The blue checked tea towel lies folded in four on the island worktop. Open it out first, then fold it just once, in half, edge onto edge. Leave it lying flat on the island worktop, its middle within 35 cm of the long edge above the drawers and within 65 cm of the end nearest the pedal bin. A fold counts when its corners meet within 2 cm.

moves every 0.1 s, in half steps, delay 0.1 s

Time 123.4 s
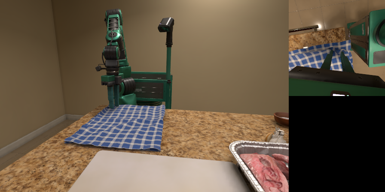C515 R461573473500600500549500587032e455446562

R500490506
R497480507
R503470503500502500500
R515468495500504500500
R533478483500504500500
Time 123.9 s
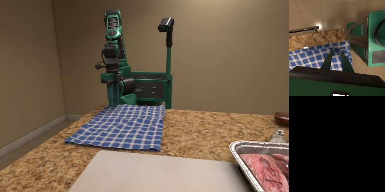C515 R461569473500600500550500587032e453447565

R543492479500506500500
R541498480500506500500
R527496487
R515498495500502500500
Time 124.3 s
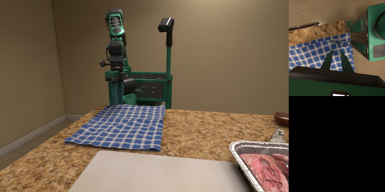C515 R469568468500600500553500585032e458446560

hold
hold
hold
hold
R497510507500496500500
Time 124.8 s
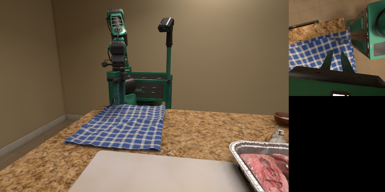C515 R470568468500600500554500584032e458446560

R493522512500490500500
R484524517500490500500
R476518523498492499500
R467508523
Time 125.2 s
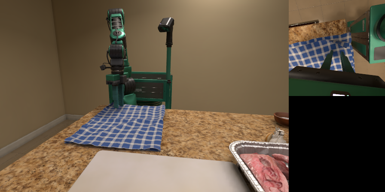C515 R466573471500600500548500588032e458446560

R463500522
R463498522
R462498524
R461498523
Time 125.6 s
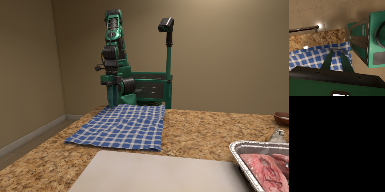C515 R458573475500600499548500588032e454447565

R461496523e513498479
R461496523502500501500e511498478
R463490522e512498481
R468470520e509498493
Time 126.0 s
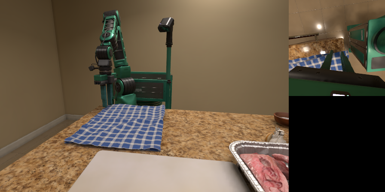C515 R449573479500600500548500588032e450448569

R478446511500502500500
R506440481500510500500
R534446447502520501500
R546458434501522503500
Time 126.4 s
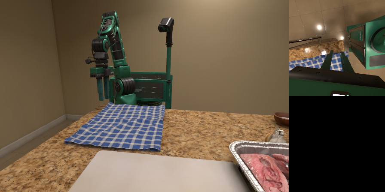C515 R450562474500600500555500584032e450448570

R544464438500522500500
R534474453500516500500
R523482470500510500500
R512490487
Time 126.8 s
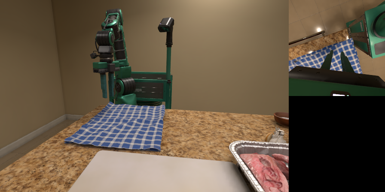C515 R457556463500600501564500576032e457446561

R504496500498502499500
hold
hold
R505496487500506500540
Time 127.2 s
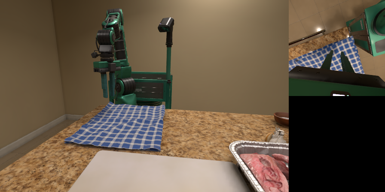C515 R457556462500600500565500576032e457446561

R511496468500514500540
R520498445500524500540
R524496430498532499540
R529498412500536500540
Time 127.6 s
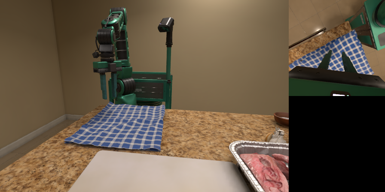C515 R461556451500600500577500564072e468446549

R529498406500540500540
R531500402498542499540
R532500399498542499540
R531500401498542499515
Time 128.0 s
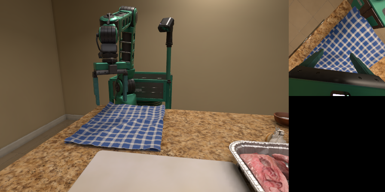C515 R467556429500600501593500538112e482451527

R529500402498542499500
R530498400498542499500
R531500401498540499500
R532508405498536499500
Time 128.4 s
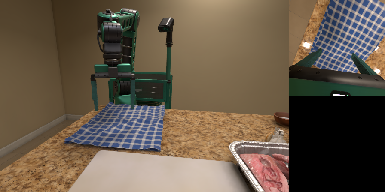C515 R473556407500600501600500508128e482459507

R533522403498534499500
R528532408498528499500
R529540412498524499500
R521548437498518499500
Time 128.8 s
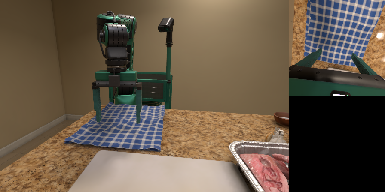C515 R479563386500600501599500486128e479471488

R514552465496510499500
R508542486496504500500
R504528500
R501518503
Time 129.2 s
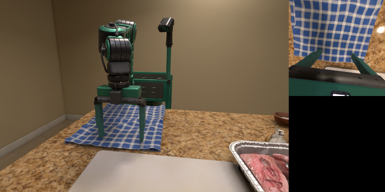C515 R481572381500600500598500481128e480475483

R499514502
R501508503500500500500
hold
hold
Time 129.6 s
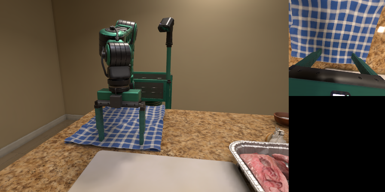C515 R481574381500600500598500481128e480476482

R500502504
hold
R499502497
R498502488
R497504481
R494504478
